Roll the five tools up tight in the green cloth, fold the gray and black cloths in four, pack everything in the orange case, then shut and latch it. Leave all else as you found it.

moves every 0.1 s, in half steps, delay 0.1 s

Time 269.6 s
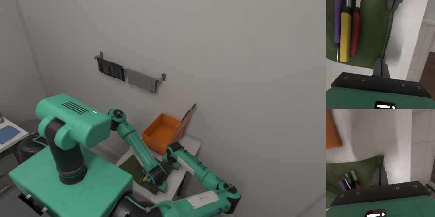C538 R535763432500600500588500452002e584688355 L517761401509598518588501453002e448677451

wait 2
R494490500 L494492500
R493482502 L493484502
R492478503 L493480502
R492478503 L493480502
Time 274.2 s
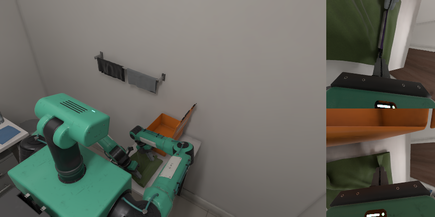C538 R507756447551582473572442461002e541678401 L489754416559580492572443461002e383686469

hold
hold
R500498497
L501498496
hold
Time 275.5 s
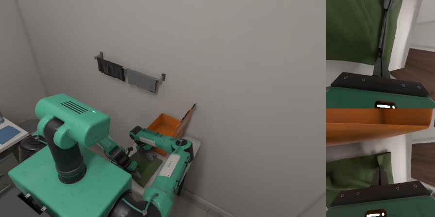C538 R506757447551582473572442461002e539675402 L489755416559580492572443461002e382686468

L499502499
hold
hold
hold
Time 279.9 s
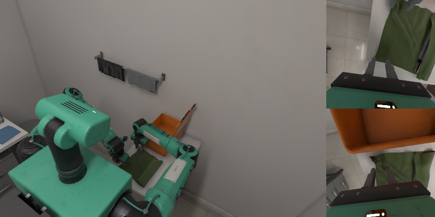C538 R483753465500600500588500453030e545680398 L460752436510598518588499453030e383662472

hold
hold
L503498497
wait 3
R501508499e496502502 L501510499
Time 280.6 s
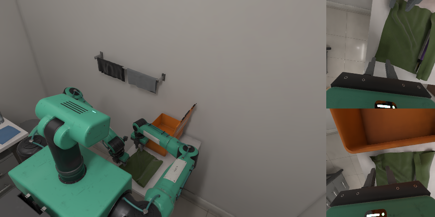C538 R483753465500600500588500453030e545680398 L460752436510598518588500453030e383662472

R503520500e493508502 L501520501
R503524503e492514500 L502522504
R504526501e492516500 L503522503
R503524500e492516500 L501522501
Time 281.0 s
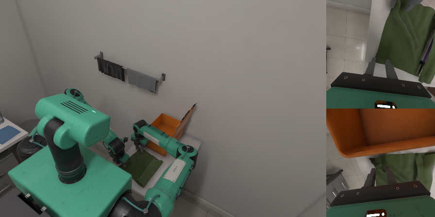C538 R483757466500600500588500453030e544682398 L460756437510598518588500453030e384664472

R503522500e493512502 L501520501501502501500
R500512500
L501502499
hold
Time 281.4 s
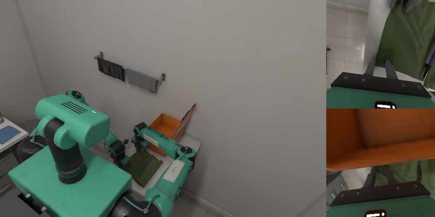C538 R484762466500600500588500453030e543684398 L460760437510598518588500452030e385667472

hold
hold
R503500497 L499500499
R503502497 L500502500
R500504497 L501504499
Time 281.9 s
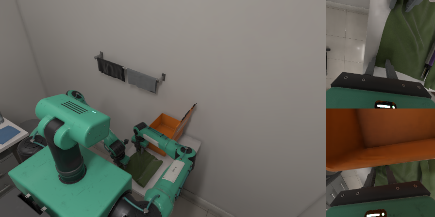C538 R484762466500600500588500453030e543684398 L460760437510598518588500452030e385667472

R500504497
R500504497 L500502497
R500502497 L501502499
R500502497
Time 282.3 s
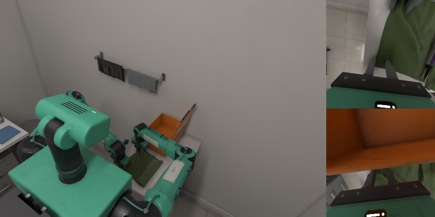C538 R484763466500600500588500453030e543685398 L460761438510598518588500452030e385668472

hold
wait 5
R501504499500500500495 L501504499500498500496
R503504497
R504502496500500500496 L503502497500500500494
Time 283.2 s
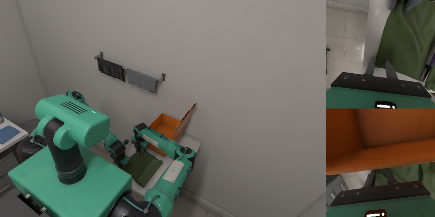C538 R484763466500600500588500453025e543685398 L461761438510598518588500452030e385668472

L503502497500500500496
R504504496500500500496 L504502496500500500494
hold
R504502496500500500496 L504504496500500500496
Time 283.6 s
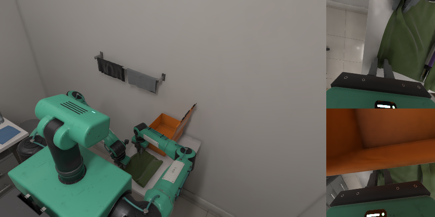C538 R484763466500600500588500453017e543685398 L461761437510598518588500453018e385668472

R506502494 L504502496
R506504494500500500497 L504502496501500501496
hold
R506504494500500500497 L504502496500502500497
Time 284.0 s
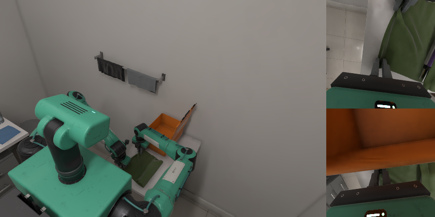C538 R485763466500600500588500453010e544685398 L462761437509598518588500453009e387668472

R508502494 L506504494
R508504494501500499497 L506502494
L504502496
L503502497500500500497
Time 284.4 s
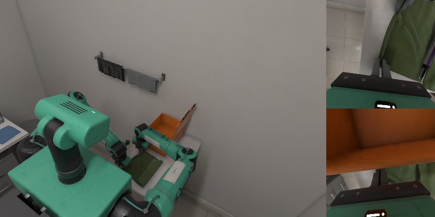C538 R486763465500600500588500453002e545685397 L462761436510598518588500452006e387668472

hold
hold
R503502497500500500504 L501504499
L501504499500500500497
hold
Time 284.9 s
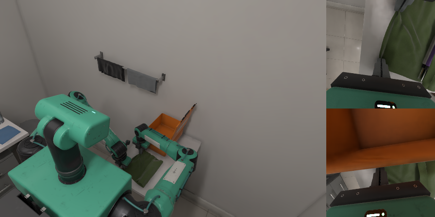C538 R486763465500600500588500453002e545685397 L463761436510598518588500452002e388668472

hold
L500504497500500500504
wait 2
R503496497 L500494497
R503488494 L501486496
R503482494 L501480496
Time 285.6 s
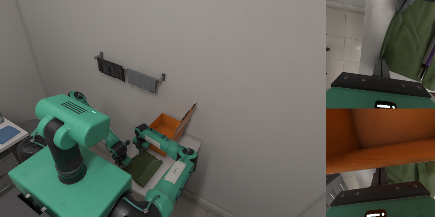C538 R486763465500600500588500453002e545685397 L463760436509598518588500452002e388668472

R503478494 L501476493501498499500
R503474491499500499500 L503470491
R504470490 L504464490501500499500
R505468491 L507460490504500498500
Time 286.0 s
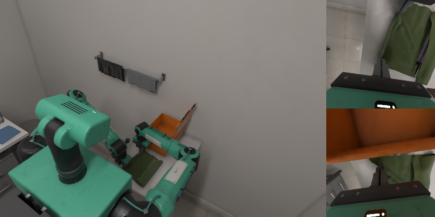C538 R487758464501600500588499453002e547682397 L463755435510598519588500453002e387666472

R507468490 L508462489504500498500
R510468487 L511462486
R512468487 L515460484501500499500
R514468486e518478493 L519460483504500498500
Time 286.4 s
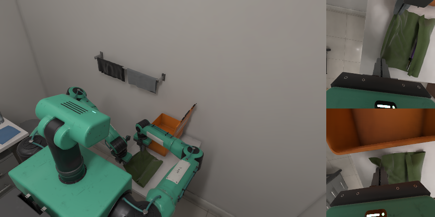C538 R488751462501600500588499453002e550679395 L465746433512597521588500453002e389661472

R515470484 L518462481
R518470484502500504500 L522464480503500503500
R519472483503500508500 L525466480504500507500
R524474481504500510500 L528466477506500508500
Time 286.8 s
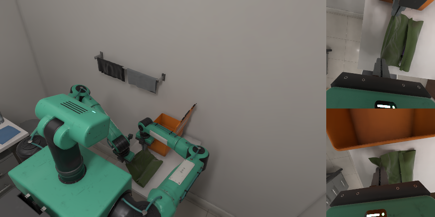C538 R492745459498600501588502453002e555675393 L470738429511597523588502453002e395657472

R525474480504500507500 L529468475506500508500
R525476480504500507500 L529472475506500508500e562476487
R525480480506500508500 L532476475504500510500e565480484
R526482478504500510500 L533478474504500510500e563484483
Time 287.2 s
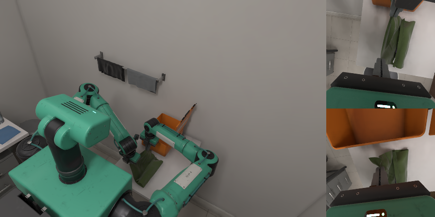C538 R497740455492600504588509453002e564674386 L476732424504596528588510453002e409651470

R526484478504500510500 L535480472506500508500
R528488477504500510500 L536484471506500508500
R531492477506500508500 L538488469504500510500
R531492477506500508500 L539490471504500510500
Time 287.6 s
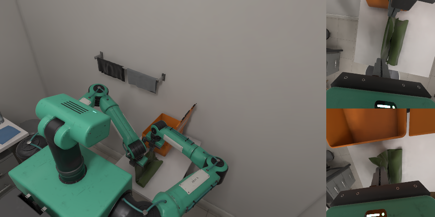C538 R504737450485598508587517453002e572674378 L485728419497595531587518454002e424648466

R531492477504500510500 L539490471506500508500
R529496481504500510500 L536496474506500508500
R527502484507500510500e525504463 L535502478506500508500
R524504487507500510500e525508460 L532506481504500510500
